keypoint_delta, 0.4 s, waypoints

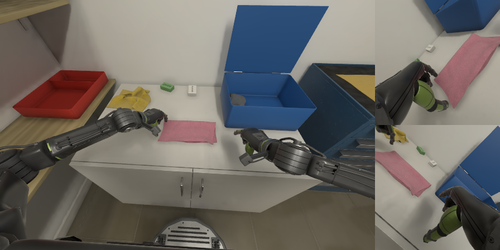R 211 478 306, -5 97 22, -16 -22 96, 72, tips 15 -12 123, 15 105 124, 6 44 75, -10 40 67, -21 39 60. L -124 505 429, 10 98 17, -44 19 -88, 47, tips 15 -5 124, 15 -89 126, 6 -44 74, -10 -40 66, -21 -39 60. Base. Head 3 49. Camera 582, 0 75 66, 100 0 0

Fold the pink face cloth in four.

R541486494501503514500488519t500501501i500501500m500500500r501501500l500500501 L492487516487501483516505484t500506500i500495500m500500500r500500500l500500500 B500501500 E500500
